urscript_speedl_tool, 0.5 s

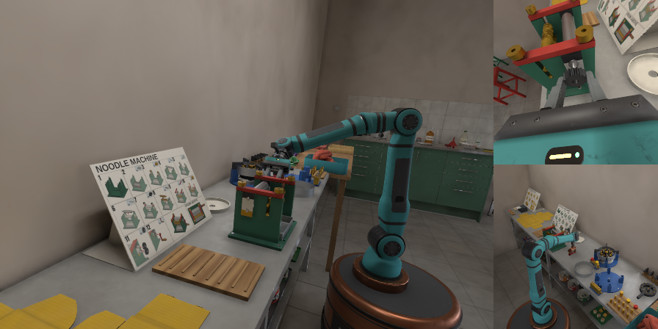R 125 304 1135, -31 50 -81, -93 1 37, 39. Base. Camera 455, 2 21 98, 100 -8 0

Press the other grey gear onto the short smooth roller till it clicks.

speedl(in_tool([-0.002, -0.001, 0.000, 0.00, 0.00, 0.00]), a=5)
rq_move(255)
set_base([0.000, 0.000, 0.000])
